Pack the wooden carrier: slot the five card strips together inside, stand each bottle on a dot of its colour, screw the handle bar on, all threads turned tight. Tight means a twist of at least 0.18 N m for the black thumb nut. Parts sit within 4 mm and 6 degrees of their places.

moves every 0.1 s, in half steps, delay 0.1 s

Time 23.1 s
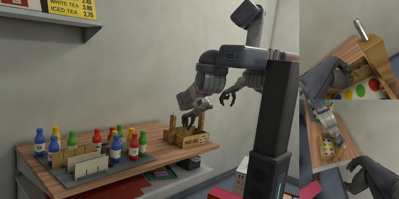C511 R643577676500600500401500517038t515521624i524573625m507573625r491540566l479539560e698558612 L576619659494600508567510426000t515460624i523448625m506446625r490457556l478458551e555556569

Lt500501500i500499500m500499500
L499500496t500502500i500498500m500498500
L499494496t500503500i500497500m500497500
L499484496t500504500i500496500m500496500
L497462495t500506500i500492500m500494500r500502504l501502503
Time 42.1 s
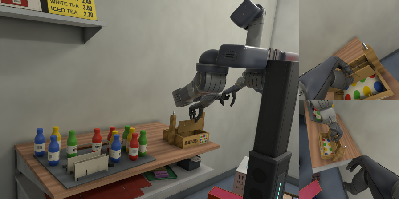C511 R643577676500600500401500517038t515521624i524573625m507573625r491540566l479539560e698557612 L585602648495600504568507427000t514461624i524449625m506447625r490457556l478459551e549553570

L499500496498500501500
L498502494497498502500
L499506496t503485495i497509496m500508496
L500510500498498501500
L503508501
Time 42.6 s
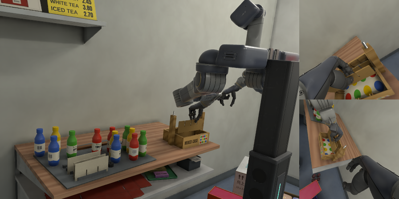C511 R643577676500600500401500517038t515521624i524573625m507573625r491540566l479539560e698557612 L585603648494600502569506427000t515461624i524449625m507447625r490457556l478459551e551553570

L503504501
L502504499502502499500
L498506497503504498500
L497508495504504495500
L497506495
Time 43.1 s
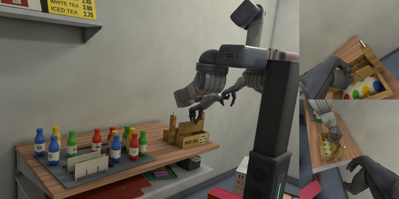C511 R643577676500600500401500517038t515521624i524573625m507573625r491540566l479539560e698557612 L585605648495600503568506427000t515461624i524449625m507447625r490457556l478459551e550554569

hold
L501500497502500499500
hold
hold
L499512496500498500500
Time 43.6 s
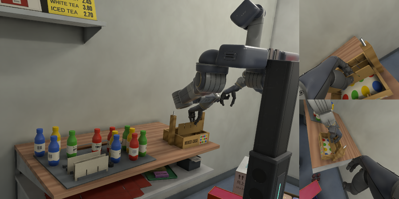C511 R643577676500600500401500517038t515521624i524573625m507573625r491540566l479539560e698557612 L585606648497600504567506426000t515461624i524449625m507447625r490457556l478459551e549555569

L499524496
L501534494
L501538497e509506499
L501538497
L499532498
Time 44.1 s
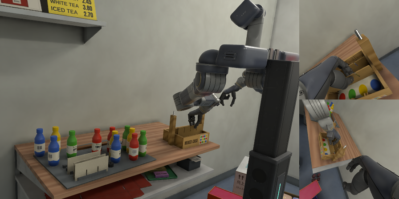C511 R643577676500600500401500517038t515521624i524573625m507573625r491540566l479539560e698557612 L585614648496600504568506427000t515461624i524449625m507447625r490457556l478459551e551557568

L499524496i498508497
L501514497
L501506497
hold
hold
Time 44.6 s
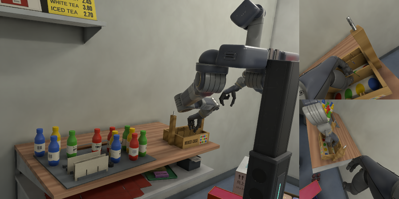C511 R643577676500600500401500517038t515521624i524573625m507573625r491540566l479539560e698557612 L585619648496600504568506427000t515461624i524449625m507447625r490457556l478459551e552558567

Lt502492498i498504498m499504498
L501498497t500501500i500501500m500501500
Lt500501500i500498500m500498500
L499498496t500502500i500497500m500497500
L499492496t500503500i500496500m500496500
L498482497t500507500i500491500m500493500r500501502l500501501
L498458497t500505500m500494500r500503503l501502505
L495436496r500502506l500501504
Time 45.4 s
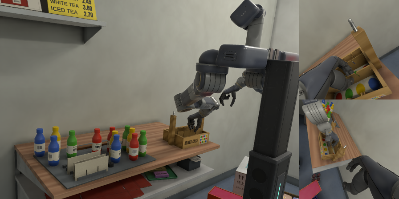C511 R643577676500600500401500517038t515521624i524573625m507573625r491540566l479539560e698557612 L585616648497600504568505427012t514467624i524441625m507440625r490458557l478459551e551558568

L485414491r500501504l500501503e473470510
L471402485i500499500m499499500l500500503e461466506
L454402478r500500502e451470499
L441412469l500500503e443476490
L428428464r500500502e434482479
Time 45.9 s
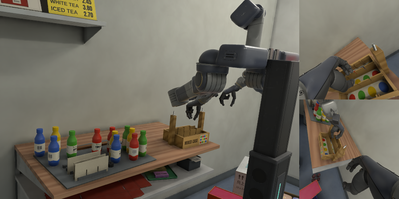C511 R643577676500600500401500517038t515521624i524573625m507573625r491540566l479539560e698557611 L577593645497600505568506427017t515469624i524437625m506437625r490460563l478460557e538550567

L419440458r500500502e430488470
L413452452l501500501e429496461
L409462450r500500502e430500453
L407472446497500499500e432504444
L406480445e436506436
